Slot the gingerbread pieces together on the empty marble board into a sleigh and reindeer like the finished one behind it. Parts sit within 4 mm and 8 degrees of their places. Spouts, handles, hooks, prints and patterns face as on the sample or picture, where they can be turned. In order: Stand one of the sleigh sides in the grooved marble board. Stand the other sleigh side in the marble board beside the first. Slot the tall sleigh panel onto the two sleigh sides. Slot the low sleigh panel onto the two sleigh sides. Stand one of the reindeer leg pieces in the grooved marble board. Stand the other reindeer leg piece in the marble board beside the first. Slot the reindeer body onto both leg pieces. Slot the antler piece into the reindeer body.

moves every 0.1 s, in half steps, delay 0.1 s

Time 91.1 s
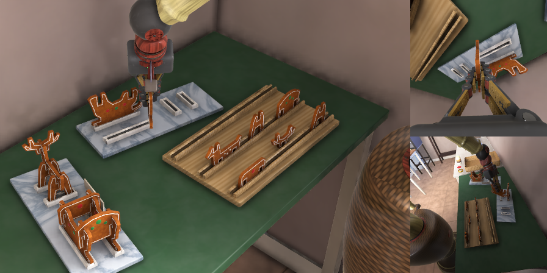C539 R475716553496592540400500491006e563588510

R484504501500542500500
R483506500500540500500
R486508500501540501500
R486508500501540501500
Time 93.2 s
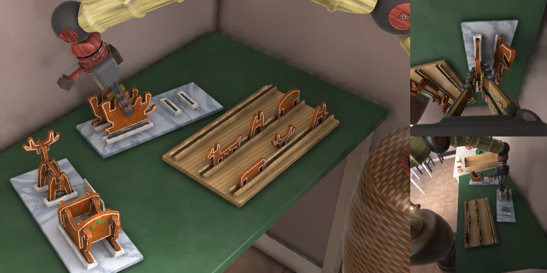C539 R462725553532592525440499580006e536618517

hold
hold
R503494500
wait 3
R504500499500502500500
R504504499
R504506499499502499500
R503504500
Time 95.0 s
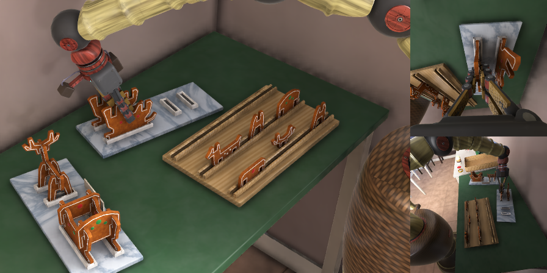C539 R462730553533591524441500581007e534621517

hold
hold
R504496499499500501525
hold
hold
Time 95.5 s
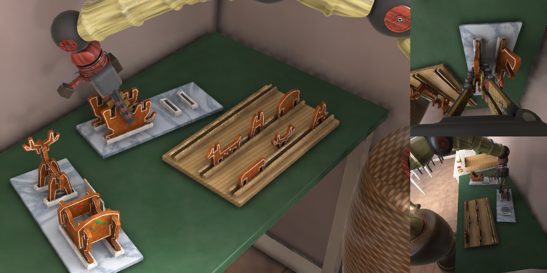C539 R462731553533591524441500581006e534621517

hold
hold
hold
hold
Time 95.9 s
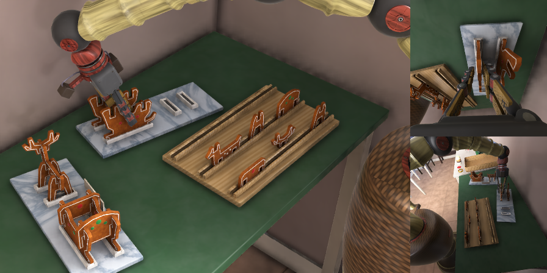C539 R462731553532592524441500581026e534621517

hold
R504490501
R504476501
R504458501
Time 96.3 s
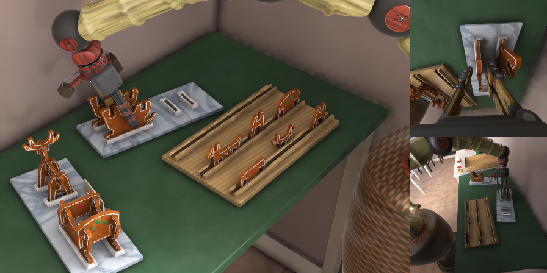C539 R463730553532592524441500581032e535621517

R510440501
R524434504500498500500
R544440510
R565460517500496500500
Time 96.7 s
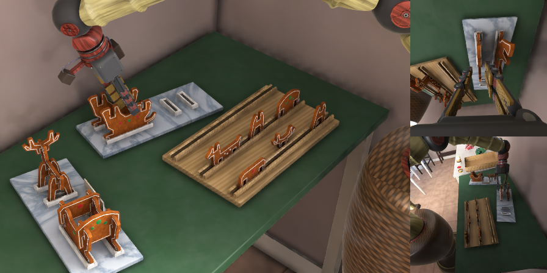C539 R464721553532592524440500580032e538614517

R585480523500494500500
R596492525500494500500
R605496525500494500500
R607496525499492499500
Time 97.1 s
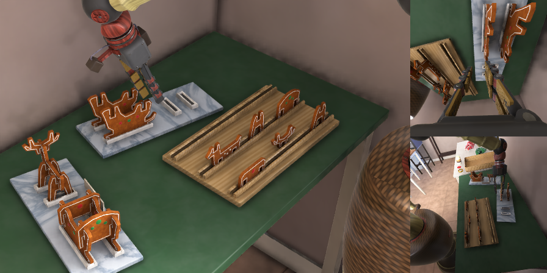C539 R479716558530592525437499578032e549601518

R612496527499492499500
R609496527500492500500
R609498527500494500500
R609500527500494500500
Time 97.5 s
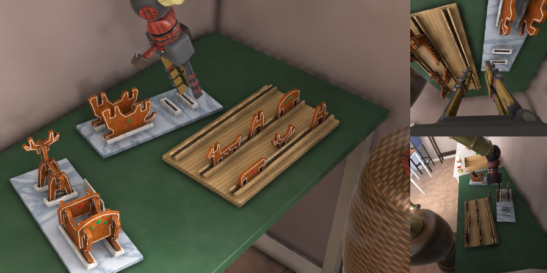C539 R501716563529592526433500575032e563590519

R609500527499494499500
R610500528499492499500
R609500527500492500500
R609502527500492500500
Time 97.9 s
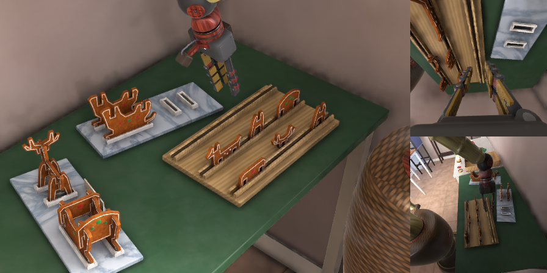C539 R522716569527592527430500571032e577582519

R607500525500494500500
R605502525500494500500
R598502524500494500500
R582502520500494497500
